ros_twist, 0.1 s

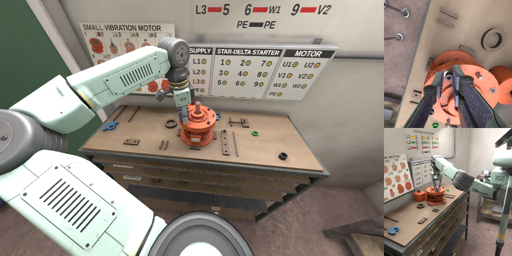R 644 106 161, 8 -7 -99, 90 42 4, 16. Base. Head 9 43. Camera 238 13 495, 72 11 -68, 15 -99 0

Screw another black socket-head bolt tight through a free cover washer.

twist: {linear: {x: 0.002, y: -0.004, z: -0.002}, angular: {x: 0.03, y: -0.03, z: 0.02}}
gripper: {position: 0.016}
cmd_vel: {linear: {x: 0.000, y: 0.000}, angular: {z: 0.00}}
head: {pan: 0.00, tilt: 0.00}
